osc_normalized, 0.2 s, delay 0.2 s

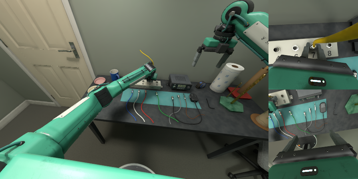R 621 -308 349, 0 0 -100, 0 -100 0, 110. L 820 -51 61, 49 -12 -86, -24 -97 0, 25. Camera 138 9 597, 71 9 -70, 12 -99 0

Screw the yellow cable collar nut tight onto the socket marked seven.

[0.000, 0.000, 0.000, 0.000, 0.000, 0.000, -1.00, 0.002, -0.005, 0.001, -0.003, -0.006, 0.436, 0.55]
